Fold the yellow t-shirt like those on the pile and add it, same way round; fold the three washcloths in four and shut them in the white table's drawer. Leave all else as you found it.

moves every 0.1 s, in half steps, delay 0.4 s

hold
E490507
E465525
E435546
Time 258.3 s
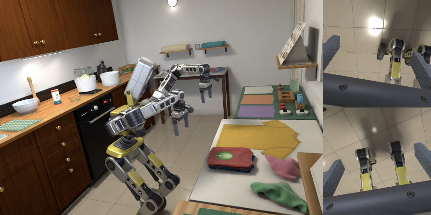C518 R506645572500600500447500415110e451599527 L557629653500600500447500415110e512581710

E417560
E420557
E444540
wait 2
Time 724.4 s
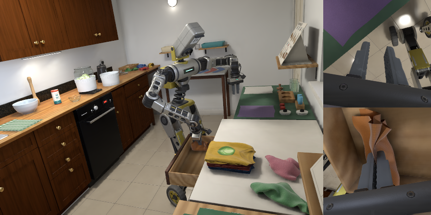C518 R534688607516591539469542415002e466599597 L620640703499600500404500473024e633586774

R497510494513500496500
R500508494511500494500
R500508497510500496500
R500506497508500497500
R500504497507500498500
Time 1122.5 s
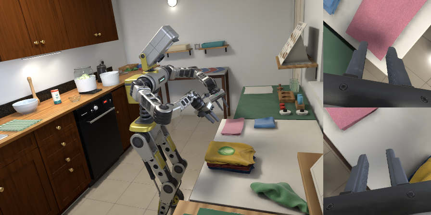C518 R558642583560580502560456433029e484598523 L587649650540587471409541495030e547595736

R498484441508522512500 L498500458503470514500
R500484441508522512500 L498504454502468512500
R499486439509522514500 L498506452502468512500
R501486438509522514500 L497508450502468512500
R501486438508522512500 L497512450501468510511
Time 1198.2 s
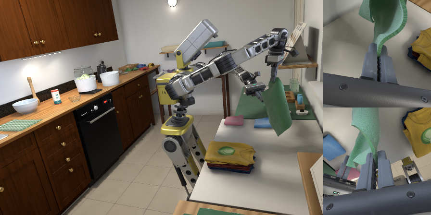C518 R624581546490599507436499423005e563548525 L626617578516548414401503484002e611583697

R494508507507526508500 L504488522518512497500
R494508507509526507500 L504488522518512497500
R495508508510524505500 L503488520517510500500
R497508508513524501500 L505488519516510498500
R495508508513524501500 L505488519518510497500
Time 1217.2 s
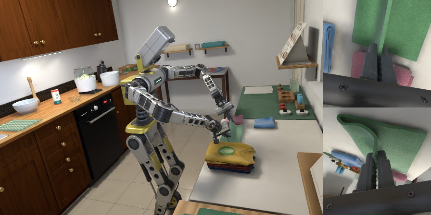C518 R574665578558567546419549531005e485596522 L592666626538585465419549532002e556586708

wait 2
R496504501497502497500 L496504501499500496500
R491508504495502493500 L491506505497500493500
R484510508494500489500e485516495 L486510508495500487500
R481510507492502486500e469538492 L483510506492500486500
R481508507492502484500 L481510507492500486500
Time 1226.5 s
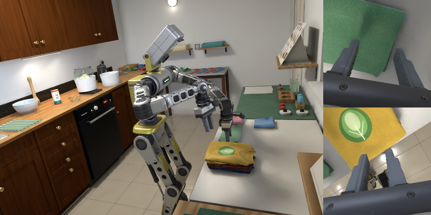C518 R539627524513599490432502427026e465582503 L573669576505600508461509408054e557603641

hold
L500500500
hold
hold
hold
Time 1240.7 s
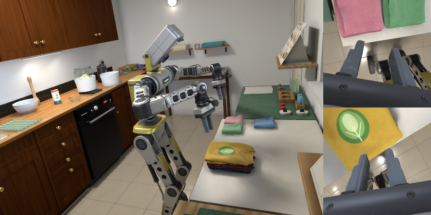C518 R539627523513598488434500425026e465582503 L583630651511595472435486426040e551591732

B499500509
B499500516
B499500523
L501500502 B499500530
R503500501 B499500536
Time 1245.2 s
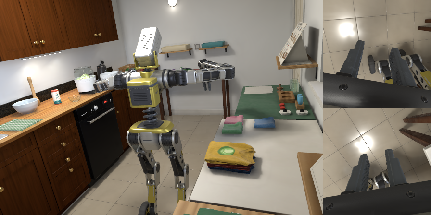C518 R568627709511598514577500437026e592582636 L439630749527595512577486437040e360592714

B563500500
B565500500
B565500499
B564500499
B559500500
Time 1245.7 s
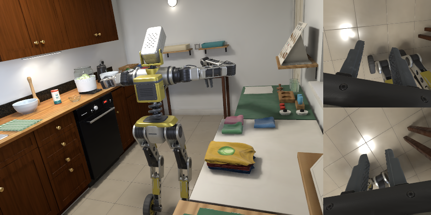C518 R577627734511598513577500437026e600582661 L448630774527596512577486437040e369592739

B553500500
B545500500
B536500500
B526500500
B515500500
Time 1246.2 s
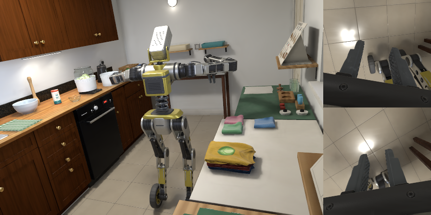C518 R589628767511598513577500437026e612582694 L460630807527596511576486437040e380592772

B505500499
B500500496
B500500491
B502500485
B504500479
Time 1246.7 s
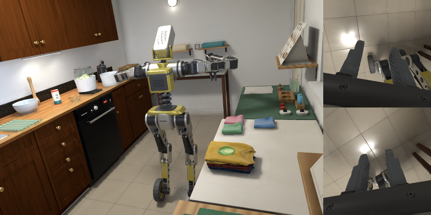C518 R595628784511598513577500437026e617582711 L466630824527596511576486437040e386592789

B505500474
B506500469
R502500499 B506500463
L503500501 B507500458
R501500497 B507499454
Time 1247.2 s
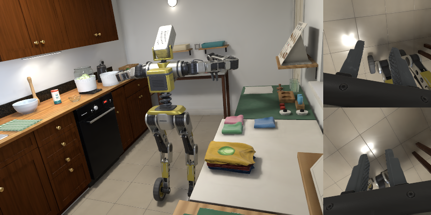C518 R598627780512598513574500433026e618582706 L471630825528596510574486434040e390592794

B508499449
B508500445
B509500441
B510499437
B511499433
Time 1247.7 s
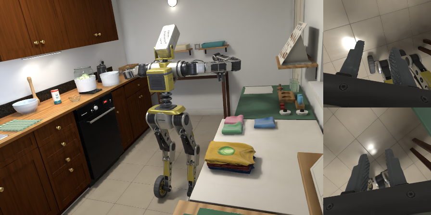C518 R609627766514598511564500423026e617582690 L490630830529596506563486424040e405592810

R502502499 B511499429
B511499426
B512499424
L501500498 B512500422
B513500419
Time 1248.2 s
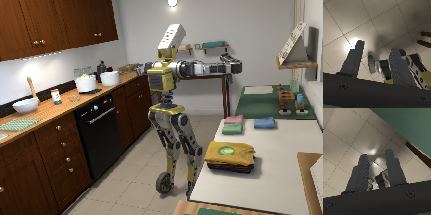C518 R621627741516598508545500411026e612582665 L520630830529596499544486411040e433592831

B513499417
B513498416
R501500498 B513499416
B513499415
B513499415
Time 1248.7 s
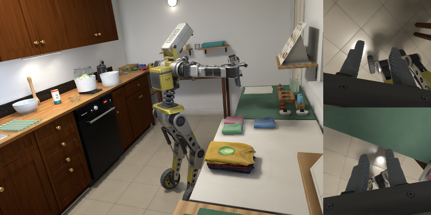C518 R628628710517598503520500402026e597582636 L554630823528596492520486403040e474592847

B513499415
B513499415
B513499415
B513499417
B513499419
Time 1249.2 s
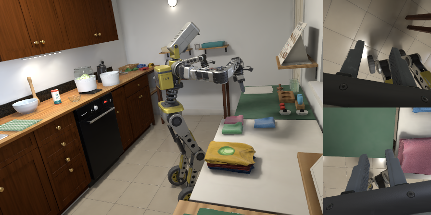C518 R624627667517598497484500401026e572582611 L593630799524596482485486402040e523592850

B513499420
B512499422
B512499425
B511500428
B511500432
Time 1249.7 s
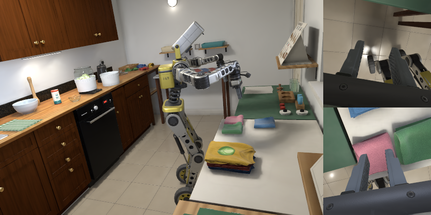C518 R608627632516598492454500411026e541582595 L620630767517596476455486412040e570592838

R501500502 B510499435
B509499439
B509499442
B508500447
L501500502 B508500451
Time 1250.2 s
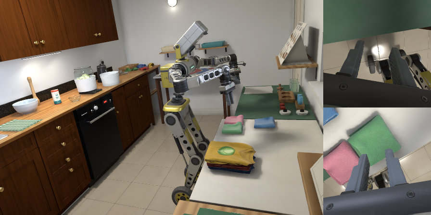C518 R585627608513598488431500427026e510582590 L635630733510596472432486428040e606592815

B507500456
B506500461
B505500467
B504500472
R503500500 B504500477
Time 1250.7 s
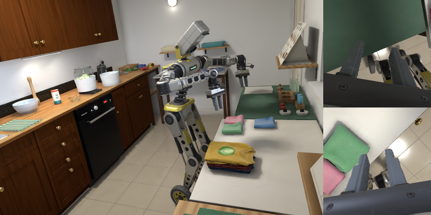C518 R565628594510598486418500442026e487582592 L639630708504596471419486443040e628592792

B503500482
L500500503 B502500487
B501500493
hold
hold
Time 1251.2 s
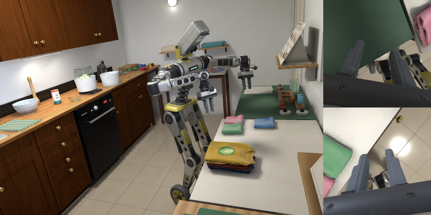C518 R550627587508598484411500454026e474582596 L639630690500596471412486455040e638592777

R497502500500498500500
R493506498499496499500
R490510495499496499500
R489510497497496497500
R486512497497494497500
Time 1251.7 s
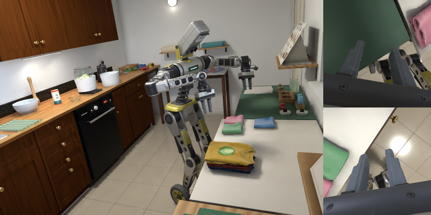C518 R548628586507598484410500456026e472582596 L638630687499596471411486457040e640592774

R485516495497492497500
R480520494494488497500
R476524492493486496500
R473530492495486494500
R472534488493484493510
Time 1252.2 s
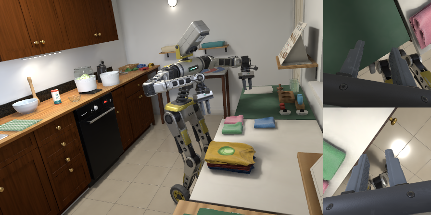C518 R545630586510598483412501453026e468582598 L638630687499596471411486457040e640592774

R471540486493480493500
R469546488490478493500
R469550485489476491500
R472554482489474491500
R476558484488474490500
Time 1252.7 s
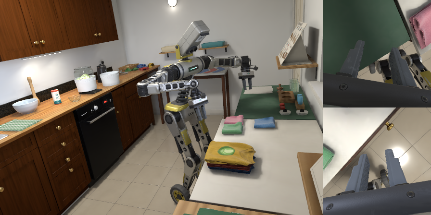C518 R539636584516597479418501443026e457582603 L638630687499596471411486457040e640592774

R482562484489474488511
R488566481492474488500
R492568480492478488500
R499570482492480488500
R502570482493482490500
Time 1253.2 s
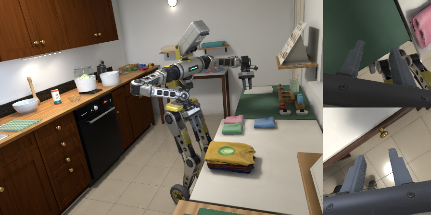C518 R532650580528593475433501426036e447581610 L638630687499596470411486457040e640592774

R505568482496482490500
R508564485496484490505
R509558489495486491500
R512552492496486493500
R514546492
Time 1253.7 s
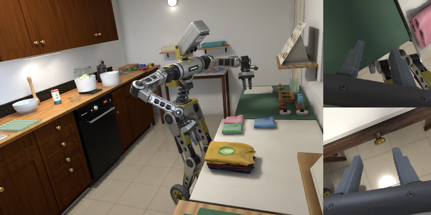C518 R529670574544586476452500412047e448584609 L638630687499596470411486457040e640592774

R517540492499498499500
R517532492e532520487
R517526492
R517520492
R514520495
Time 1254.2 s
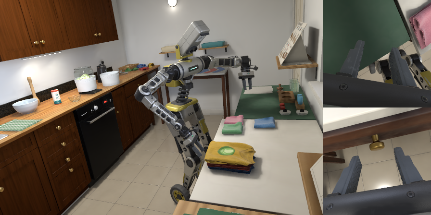C518 R532686571553582480464500407052e455591605 L638630687499596471411486457040e640592774

R511514495
R509512497
R507508496
R506506497
R503504497
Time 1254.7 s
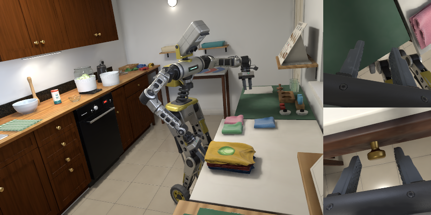C518 R537693569553582479464500407052e462596602 L638630687499596470411486457040e640591774

hold
hold
hold
R500500500500500500493
hold
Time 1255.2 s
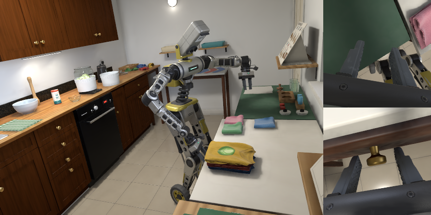C518 R539695568553582479464500407052e465598602 L638630687499596471411486457040e640591774

R500500500500500500493
hold
R500500500500500500493
hold
R500500500500500500493
hold
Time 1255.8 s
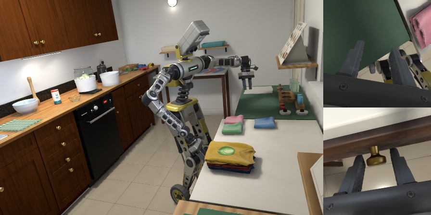C518 R539695568553582479464500407040e465598602 L638630687499596471411486457040e640591774

R499500499500500500493
hold
hold
R499500499500500500504
hold
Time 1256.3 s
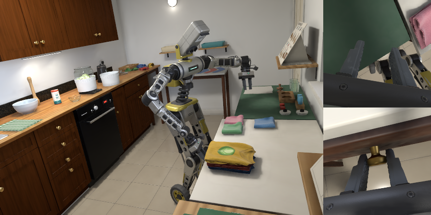C518 R539695569553582479464500407028e465598602 L638630687499596471411486457040e640591774

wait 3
R497500500
R494500500
R490500501
R487500504
R484500504
R483500505
R479500506
R477500508
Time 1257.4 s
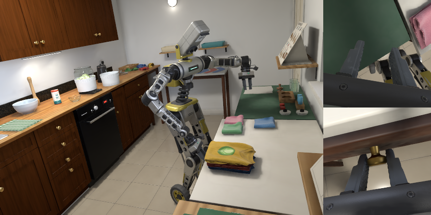C518 R538695569553582479464500407028e464598602 L638630687499596471411486457040e640591774

R473500509
R470500509
R467500512
R464500512
R463500513
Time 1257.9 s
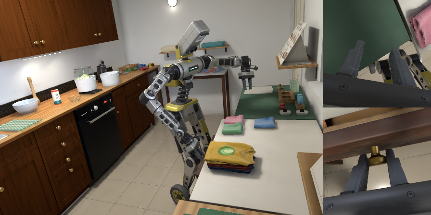C518 R533695571554582479464500407028e461597603 L638630687499596471411486457040e640591774

R459500514
R457500516
R454500516
R454500516
R454500516
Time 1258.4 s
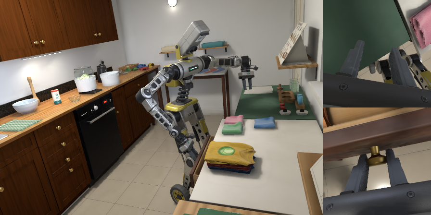C518 R525695574554582479464500407028e456594605 L638630687499596471411486457040e640591774

R457500516
R459500514
R460500513
R461500514
R463500513
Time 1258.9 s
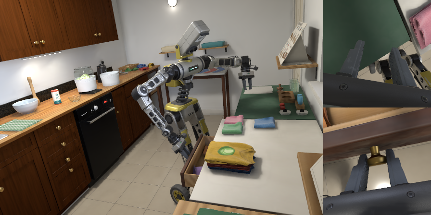C518 R514695578554582479464500407028e450589608 L638630687499596471411486457040e640591774

R467500512
R471500510
R474500508
R477500508499502501500
R481500507
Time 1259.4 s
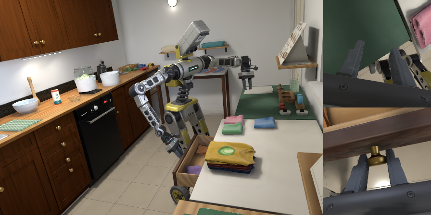C518 R503695583554582479464500407028e446586611 L638630687499596471411486457040e640591774

R483500505
R486500505
R487500504
R490500504
R491500503
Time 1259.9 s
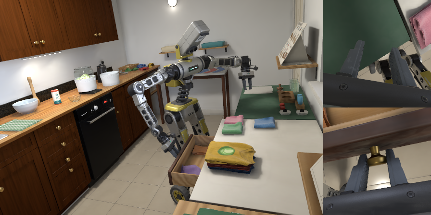C518 R497695585553582479463500407028e445584612 L638630687499596471411486457040e640591774

hold
hold
hold
R500500500500500500524
hold
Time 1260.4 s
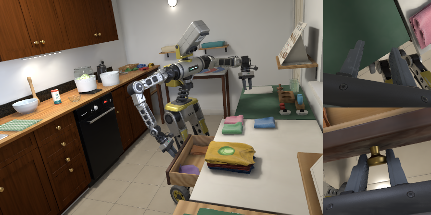C518 R495695586553582479463500407028e444583613 L638630687499596471411486457040e640591774

hold
hold
R499496499
R493488501
R490482504
R489480505501500501500
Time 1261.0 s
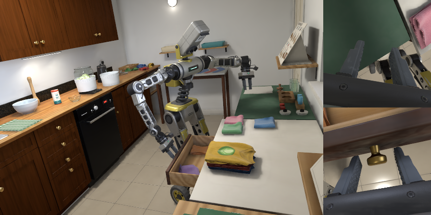C518 R494695586553582479463500407052e444583613 L638630687499596471411486457040e640591774

R487478504503500503500
R484474504503500503500
R484470504501500504500
R484466504501500504500
R487464498503500506500
